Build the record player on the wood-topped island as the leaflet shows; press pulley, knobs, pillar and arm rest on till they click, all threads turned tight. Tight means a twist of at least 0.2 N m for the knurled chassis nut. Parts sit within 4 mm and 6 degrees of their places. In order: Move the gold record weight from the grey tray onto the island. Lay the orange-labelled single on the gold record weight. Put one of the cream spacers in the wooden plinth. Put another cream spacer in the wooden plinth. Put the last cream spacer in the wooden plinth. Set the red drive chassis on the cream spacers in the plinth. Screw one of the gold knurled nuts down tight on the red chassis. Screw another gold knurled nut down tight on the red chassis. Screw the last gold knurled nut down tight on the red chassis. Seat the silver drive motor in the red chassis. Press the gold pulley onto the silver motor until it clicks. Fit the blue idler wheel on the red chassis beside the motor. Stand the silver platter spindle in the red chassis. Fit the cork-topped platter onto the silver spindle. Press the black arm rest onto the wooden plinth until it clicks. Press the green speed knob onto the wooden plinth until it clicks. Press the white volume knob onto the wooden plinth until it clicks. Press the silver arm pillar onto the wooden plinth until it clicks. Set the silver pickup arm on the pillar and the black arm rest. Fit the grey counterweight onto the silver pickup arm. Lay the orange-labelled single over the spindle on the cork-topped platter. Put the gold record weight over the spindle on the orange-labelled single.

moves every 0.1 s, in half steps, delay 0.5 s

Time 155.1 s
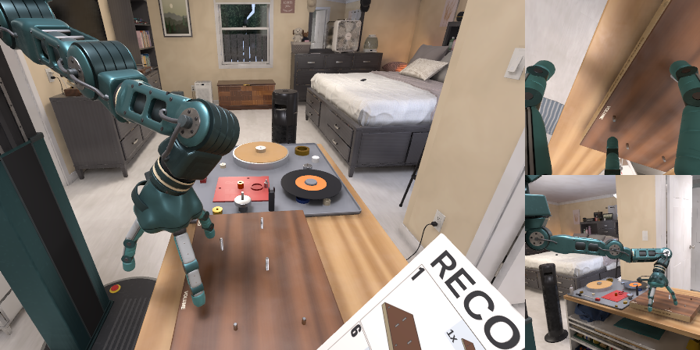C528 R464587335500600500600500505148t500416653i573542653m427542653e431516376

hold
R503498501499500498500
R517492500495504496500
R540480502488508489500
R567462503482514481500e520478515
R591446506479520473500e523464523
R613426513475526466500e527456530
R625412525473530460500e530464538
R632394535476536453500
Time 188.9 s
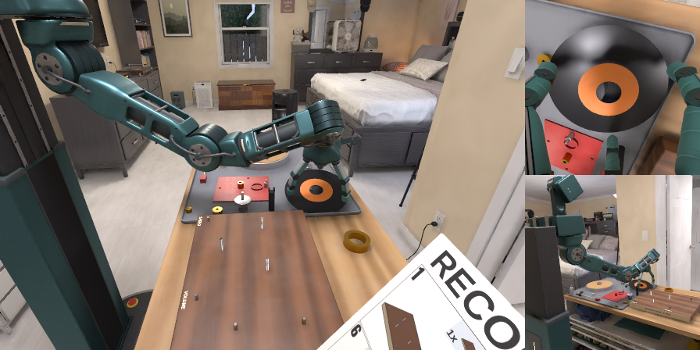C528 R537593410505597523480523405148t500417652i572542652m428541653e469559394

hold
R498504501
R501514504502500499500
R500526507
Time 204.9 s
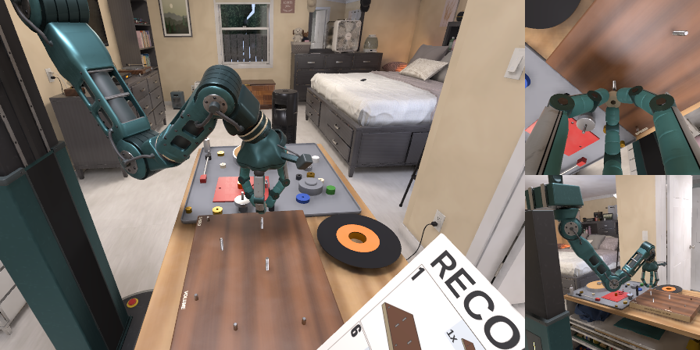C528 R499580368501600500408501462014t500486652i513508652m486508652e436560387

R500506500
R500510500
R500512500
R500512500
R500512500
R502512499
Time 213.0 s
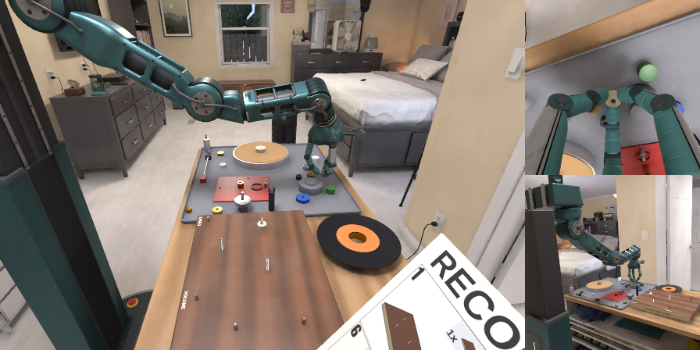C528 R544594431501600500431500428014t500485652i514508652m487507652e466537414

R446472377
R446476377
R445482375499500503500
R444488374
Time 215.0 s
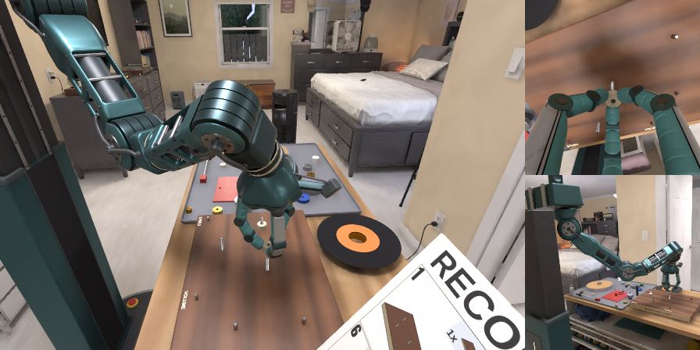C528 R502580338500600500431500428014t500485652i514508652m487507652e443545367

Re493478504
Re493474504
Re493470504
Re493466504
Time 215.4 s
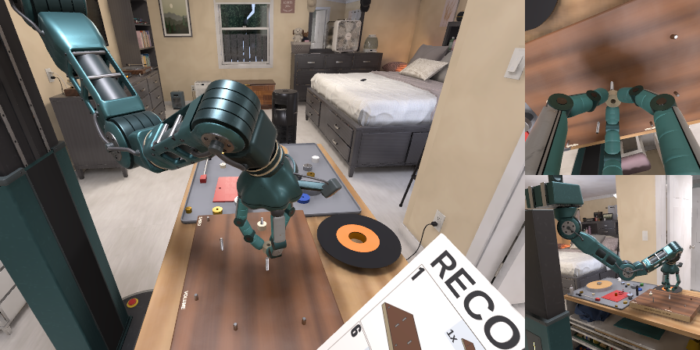C528 R502580338500600500431500428014t500485652i514508652m487507652e443544367

Re493466504
Re495468503
R500500500e495470503
Ri487492493m512494494e497474502
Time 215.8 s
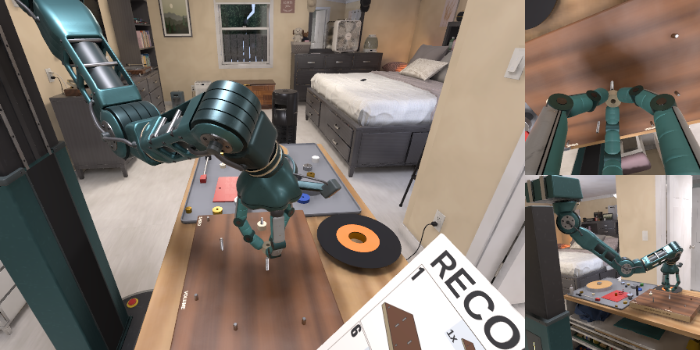C528 R501580338500600500431500428014t500485652i514508652m487507652e442540368

R500498500e498480501
Re498488501
hold
hold
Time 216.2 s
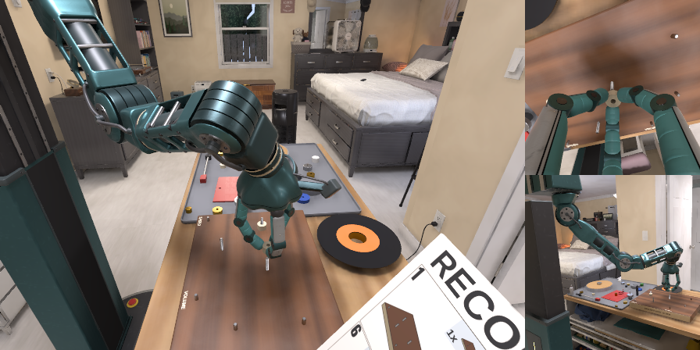C528 R501580338500600500431500428014t500485652i514508652m487507652e441533369

hold
R500502500i487491492m512494493
R498506501i487491492m512494493
R498510501i487491492m512494493
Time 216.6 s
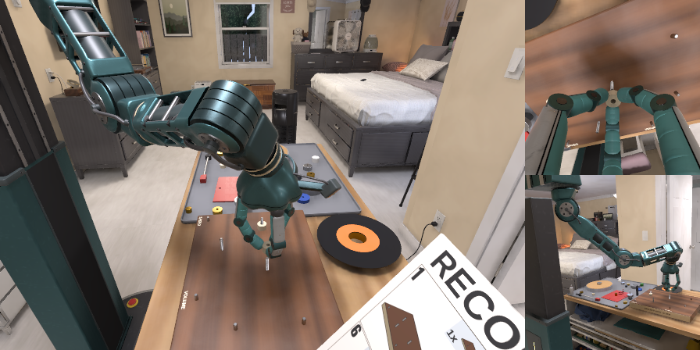C528 R501580338500600500431500428014t500485652i514508652m487508652e440528369

R498510501i487491493m512495494
R501512502i487491493m512495494
R501512502i487491493m512495494
R499512503i487491492m512495494
R498512501i487491492m512495494
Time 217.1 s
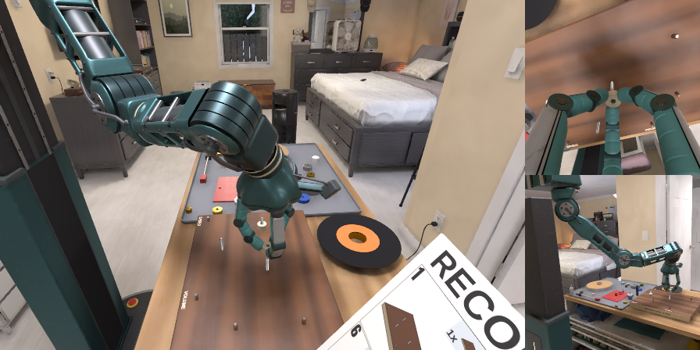C528 R501581338500600500431500428014t500485652i514508652m487507652e440528369

R498512501i487491492m512495494
R500510500i487491492m512495494
R500512500i487491492m512495494
R500512500i488491492m512495494
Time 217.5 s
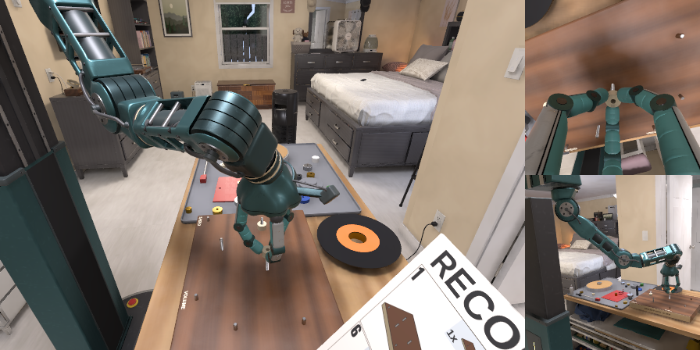C528 R501583338500600500431500428014t500485652i514508652m487508652e440529370

R500512500i488491492m512495494
R500512500i488491493m512495494
R500512500i488491493m512495494
R500510500i488491493m512495494
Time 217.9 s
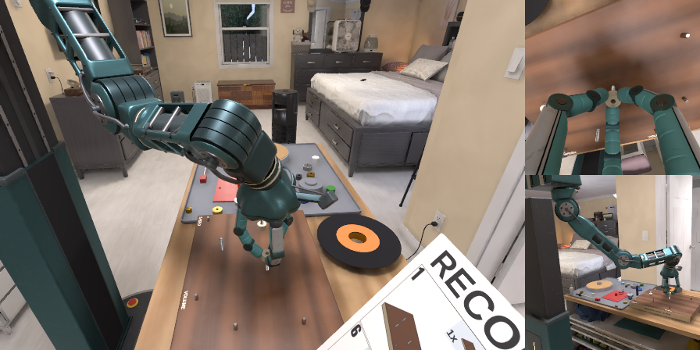C528 R501586338500600500431500428014t500485652i514508652m487508652e440529370

R500510500i488491493m512495494
R500512500i488491493m512495494
R500512500t501509495i488491493m512495494
R500510500i488491493m512495494
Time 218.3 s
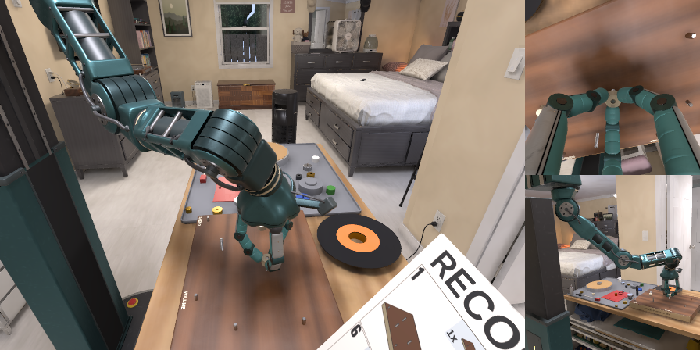C528 R501588338500600500431500428014t500485652i514508652m487508652e440529370

Ri488491493m512495494
Ri487491493m512495494
Ri487491493m512495494
Ri487491493m512495494
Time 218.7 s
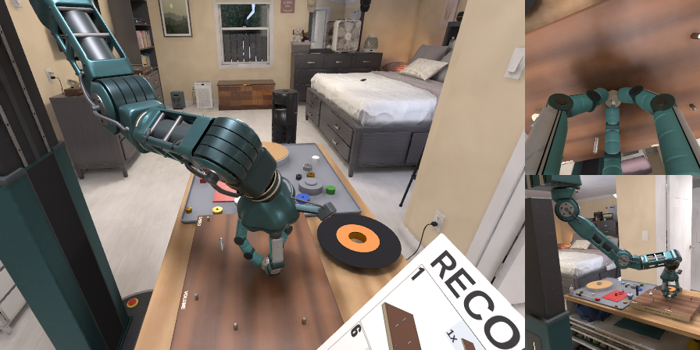C528 R501591338500600500431500428014t500485652i514508652m487508652e440529370

Rt500506497i491494495m509496496
Rt500502499i497498499m503499499
R500500500500502500500t500499500i501500500m499500500
R500500500500500500500t500499500i501501500m499501500
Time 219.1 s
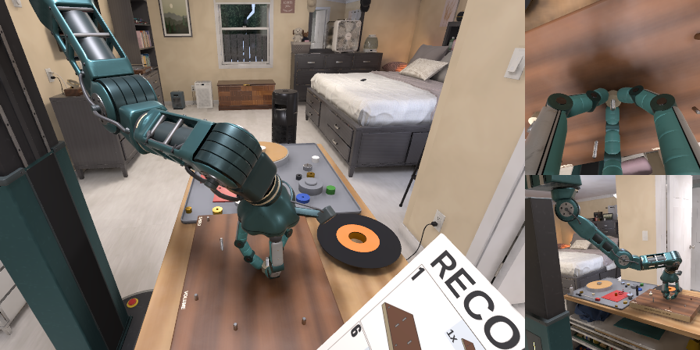C528 R501592338500600500431500428014t500485651i514508652m487508652e440529370

R501496502t500498500i502501500m499501500
R501472502t500498500i502501500m498501500
R502448506500498500500t500496500i503502500m497502500
R504440517500496500500m496502500
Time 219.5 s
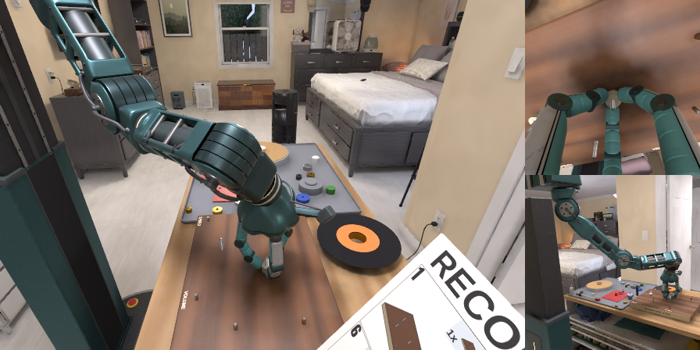C528 R501592338500600500431500428015t500485651i514508652m487508652e440529370

R510452537500492500500t500497500
R517470565501484502500t500498501i502501500
R522486594501478502500m499501500
R523496617500472500500t500499501
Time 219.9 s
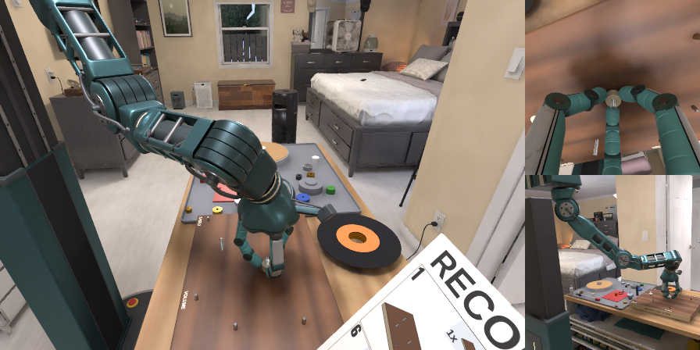C528 R501590338500600500431500428020t500482652i516509652m485509652e440529370

R519500629500470500500t500499500
R512498632500468500500
R505496629500468500500
R496498630503468501500
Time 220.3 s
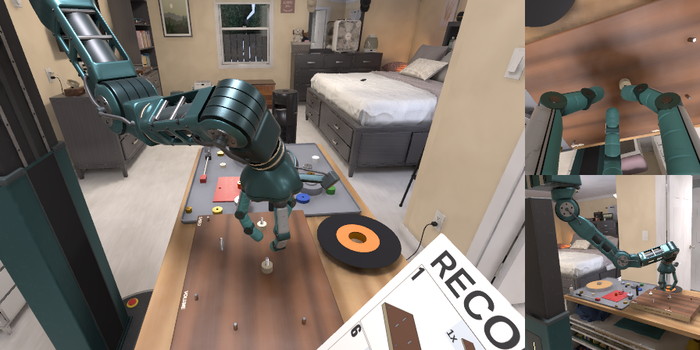C528 R503580345500600500436500424027t500479652i519511652m481511652e441530373

R489498630503468501500
R480498629503468501500
R473500629500466500500
R464506625500466500500
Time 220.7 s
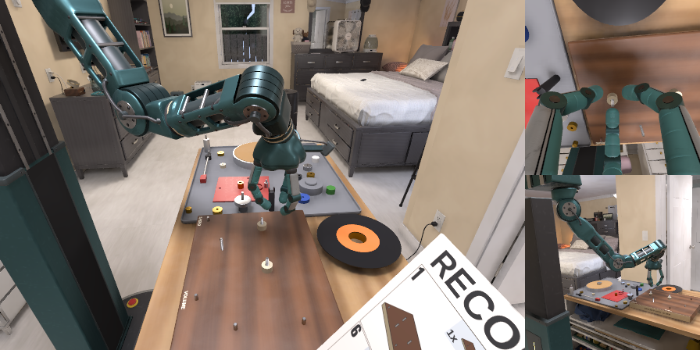C528 R508579371500600499453499412029t500477652i520511652m481511652e442535385

R457512623501466502500
R448518619501466502500
R442520614503464501500
R434522610503464501500
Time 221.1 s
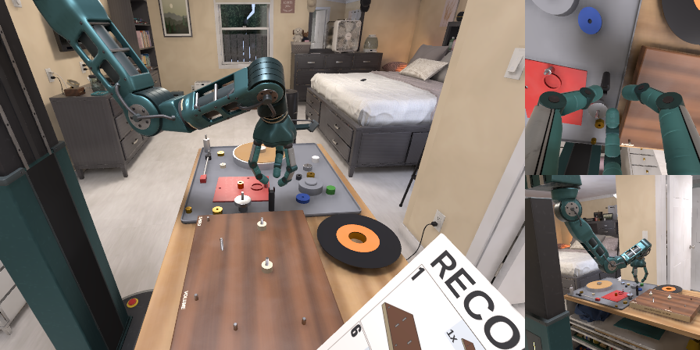C528 R507579394500600500472500404029t500477652i520511652m481511652e440539397

R426524605503462501500
R418524601500462500500
R414524591500462500500
R417524577501466502500
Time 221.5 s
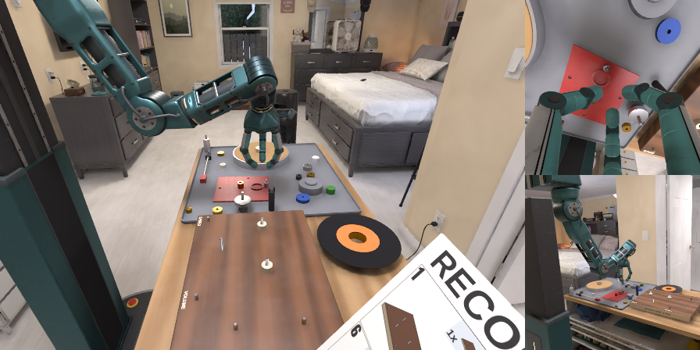C528 R498581423500600499499499400029t500477652i520511652m481511652e435543408

R426526562503470501500
R445528544503478501500
R465526526501486502500
R483518511
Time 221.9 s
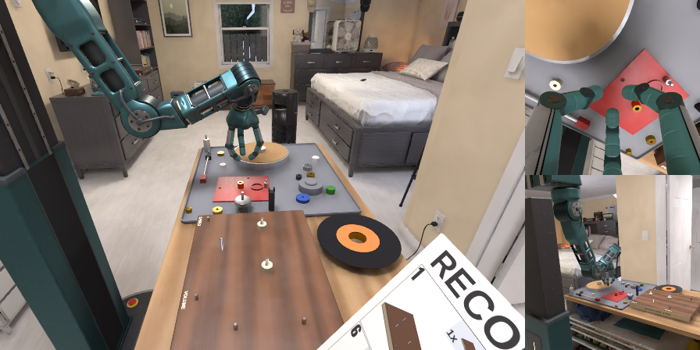C528 R483586445500600499525499403029t500477652i520511652m481511652e426547416

R495506503
hold
hold
R498514501
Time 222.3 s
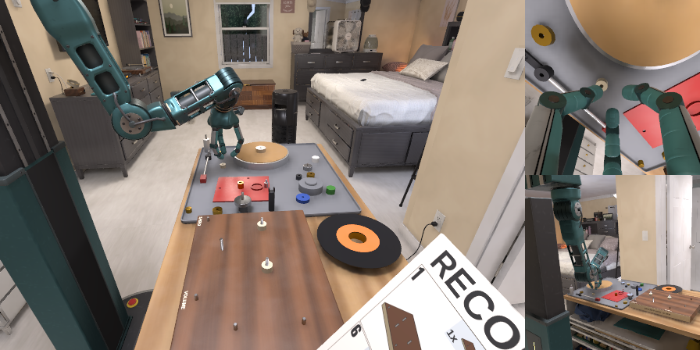C528 R468591459501600500545499411029t500477652i520511652m481511652e417550419

R497530502
R497536502
R498530501
R500520500
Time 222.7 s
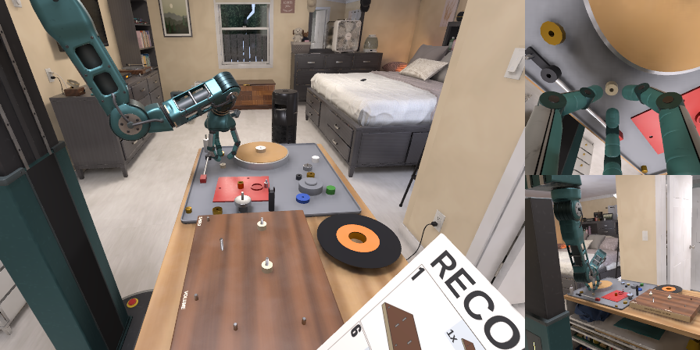C528 R466593461500600500548500412029t500477652i520511652m481511652e416550419

R500510500
hold
R500500500
hold
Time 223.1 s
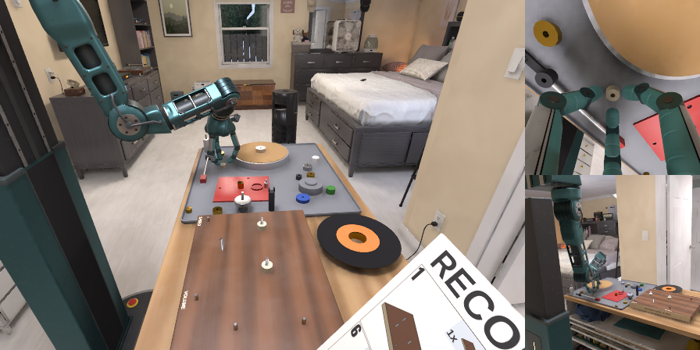C528 R466597461500600500547500412029t500477652i520511652m481511652e415550418

hold
Rt500505500i496498500m504498500
hold
Rt500505500i496498500m504498500
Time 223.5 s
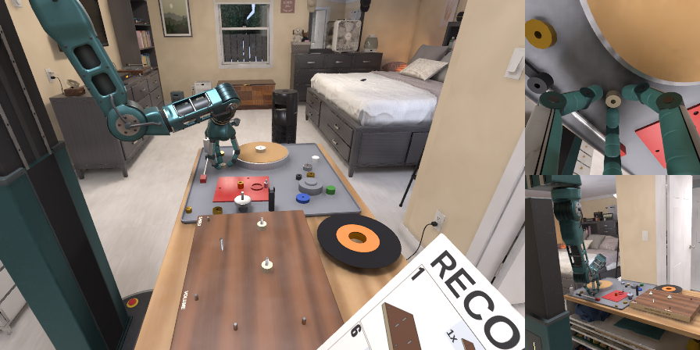C528 R466601461500600500548500412029t500477652i520511652m481511652e415550418

Rt500505500i496497500m504497500
Rt500505500i496498500m504497500
Rt500505500i496497500m505497500
Rt500502499i496498498m504498498
Rt500506497i491495495m509495495
Rt500510494i486492491m514492491
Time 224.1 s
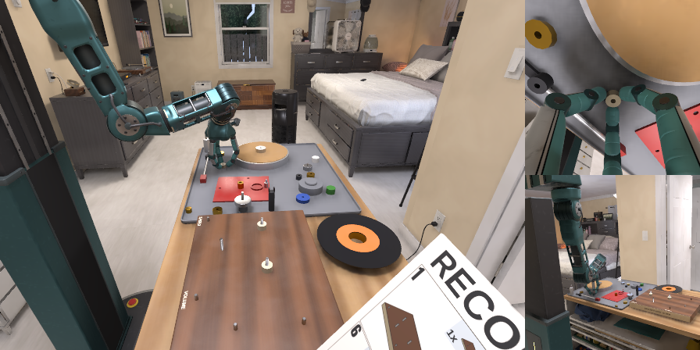C528 R466601461500600500548500412020t500482652i516509652m484509653e414550418

Rt500511494
R502486499502500499500
R502458499i488493493m512493493
R512442499502498496500
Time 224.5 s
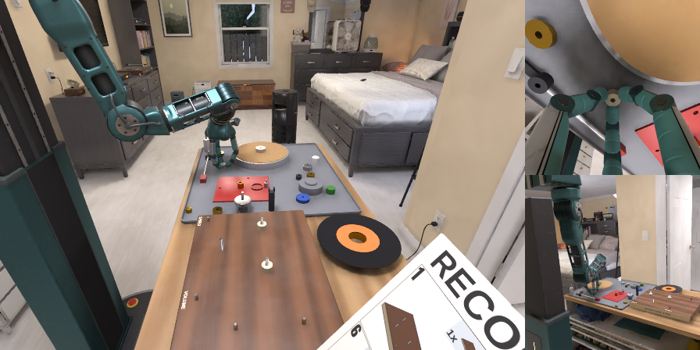C528 R466601461500600500548500412016t500484653i515508653m486508654e415550418

R529444497503496493500
R557458491506494491500
R588472487507490488500
R611482479504488488500
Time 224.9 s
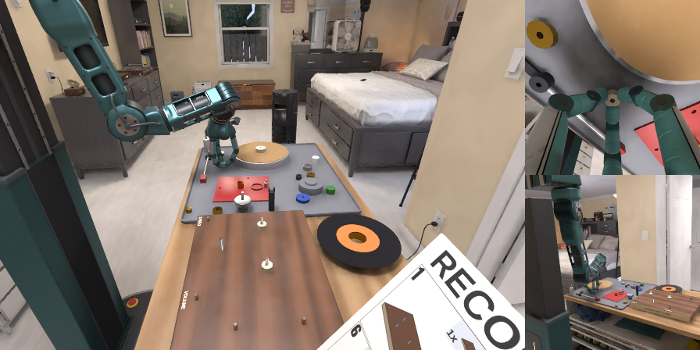C528 R466599461500600501547500412014t500485652i513508652m487507652e414550418

R624486470502488489500
R626486459499488491500
R625486450497488495500
R620484441495488496500
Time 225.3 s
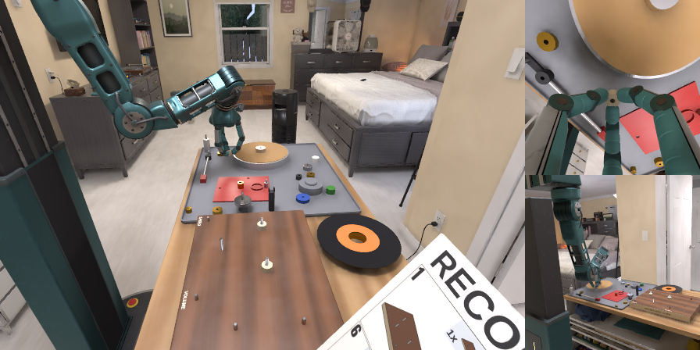C528 R472589460505600503550500413014t500485652i514508652m487508652e419549419

R615486435497488495500
R609488429496488491500
R601488425496488483500
R584488427495482479500
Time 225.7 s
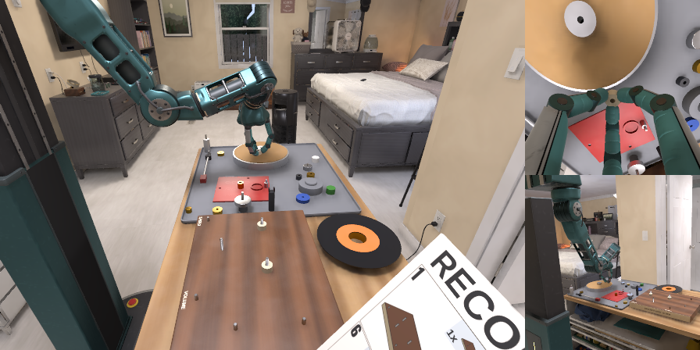C528 R499586453512599505558498418014t500485652i514508652m487508652e437542420

R559488434493470483500
R538488441488458489500
R522488447483448492500
R511490452481442496500
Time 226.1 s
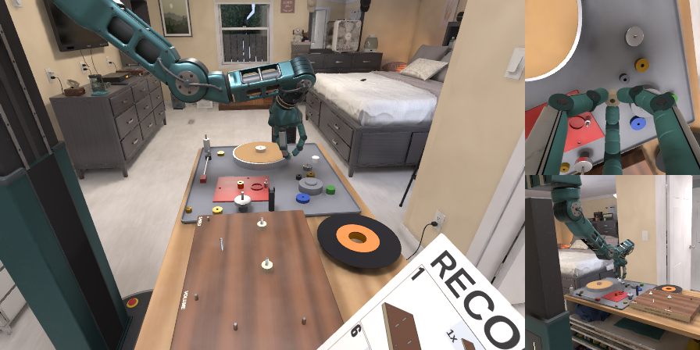C528 R523583439516599504564493424014t500485652i514508652m487508652e457526417

R508490454481438496500
R505490453480438499500
R502492453480438499500
R502490456480438499500
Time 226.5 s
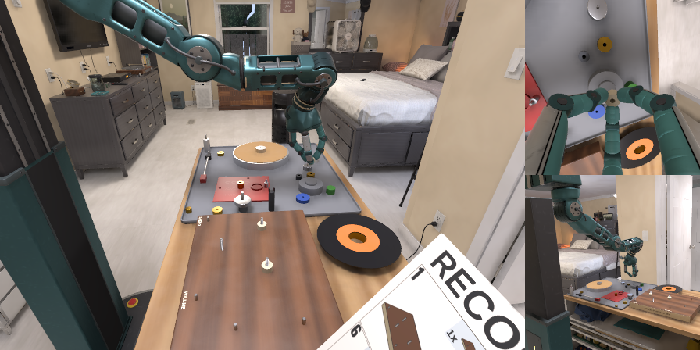C528 R534580425525597503579481442014t500485652i514508652m487508652e467514412

R499494455478438500500
R499496455478438500500
R499498455479438502500i489492494m512492493
R498500453479438502500i489492494m512492493
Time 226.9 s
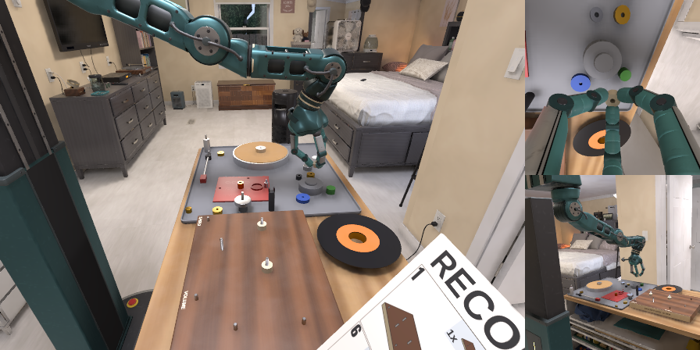C528 R536578415526597502595475484014t500485652i514508652m487508652e472505410

R497500452481438503500i489492494m512492493
R489502447482444505500i488492493m512492493
R481500443486452507500i488492493m512492493
R463500431488462508500i488492493m512492493
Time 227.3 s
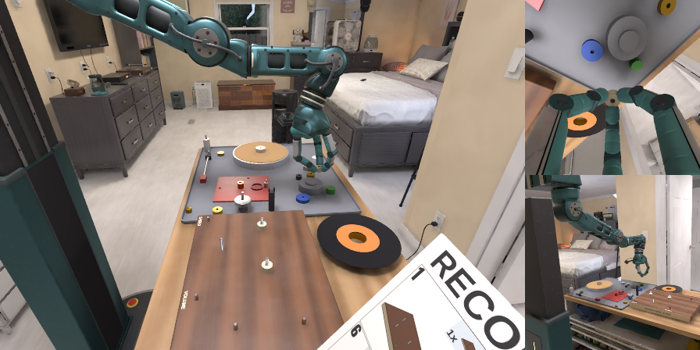C528 R535577405526597500592475530014t500485652i514508652m487508652e472506410

R440500415490474507500i489492493m512492493
R419500405491482504500i489492493m512492493
R409500404491486501500i489492494m512492493
R403500409491486501500i489492494m512492493
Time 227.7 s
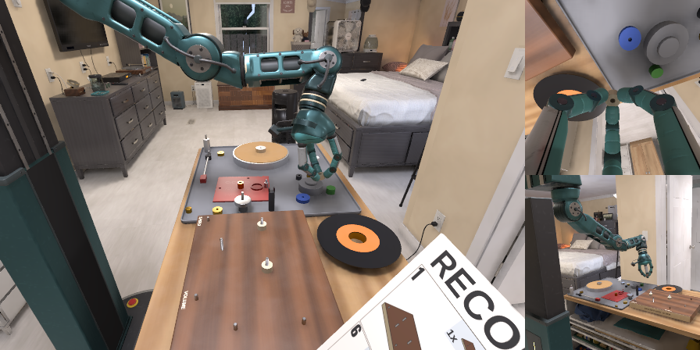C528 R534577395523597498572484568014t500485652i514508652m487507652e468513409

R396500413493486507500i489492494m512492493
R394500422495486511500i489491494m512492493
R393502430497486514500i489491494m512492493
R399504440498486516500i489491493m512492493
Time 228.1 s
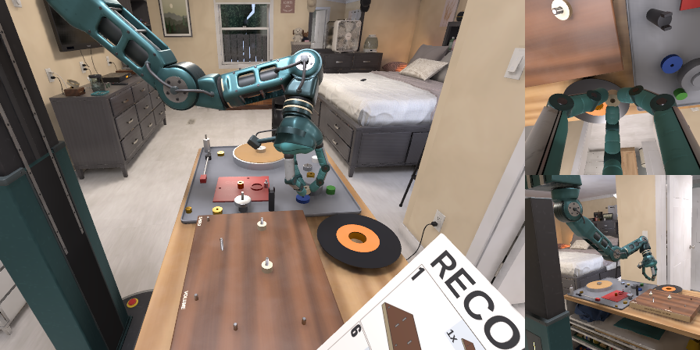C528 R521577377520598495559492580014t500485652i514508652m487507652e457527403

R414504454501488516500i488491493m512492493
R436508469506492516500i489491493m512492493
R458514480509494518500i489491494m512492493
R479516490508498516500i489491494m512492493
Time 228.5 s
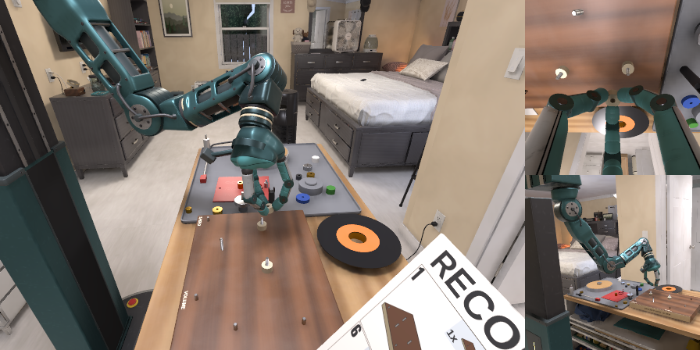C528 R499577360516598493551497586014t500485652i514508652m487507652e440539397

R492510496504500509500i489491493m512492493
R497504499i489491493m512492493
Ri489491493m512492493
Ri489491494m512492493
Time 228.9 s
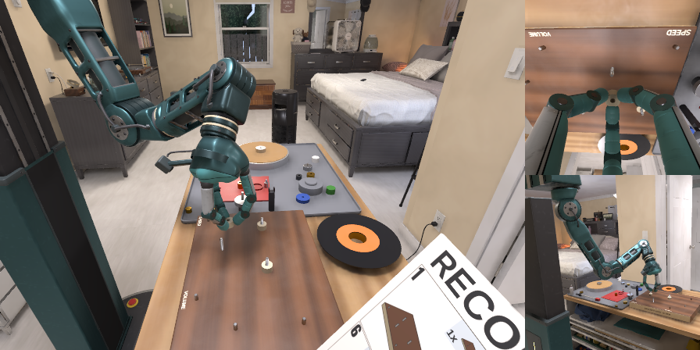C528 R482578352506600497544500590014t500485652i514508652m487507652e430544395

Ri489491494m512492493
Ri489491494m512492493
R500502500i489491493m512492493
R500506500i489491493m512492493
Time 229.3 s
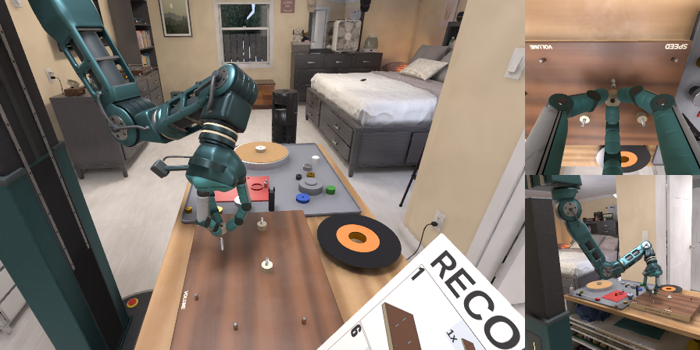C528 R480580351500600500543500590014t500485652i514508652m487507652e431544393

R498510501i489491493m511492493
R498512501i489491493m512492493
R497512499i489491494m512491493
R497512499i489491494m511491493
